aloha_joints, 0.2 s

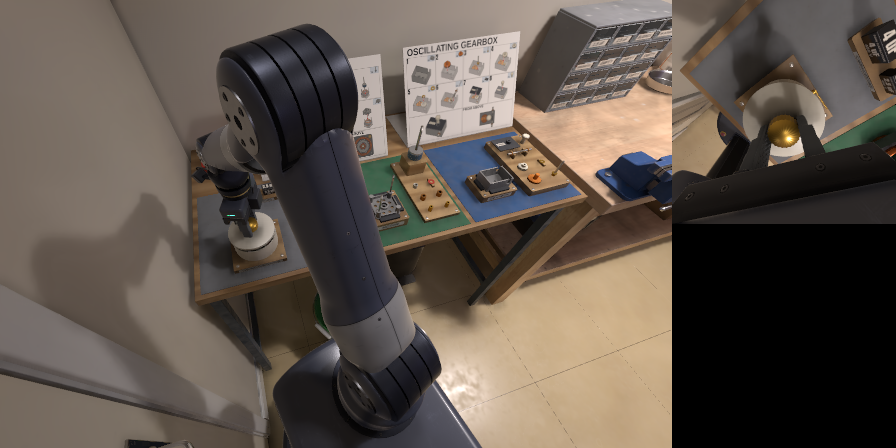R joints -11 34 91 0 55 -47, 490 82 94, 0 0 -100, 85 -53 0, 37. Torso joints 542. Base. Camera 6 117 677, 53 -30 -80, -49 -87 0
[-0.189, 0.593, 1.584, -0.004, 0.968, -0.822, 0.33, 0.542, 0.000, 0.000, 0.000]

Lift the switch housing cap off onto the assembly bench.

[-0.188, 0.575, 1.574, -0.004, 0.996, -0.821, 0.24, 0.542, 0.000, 0.000, 0.000]
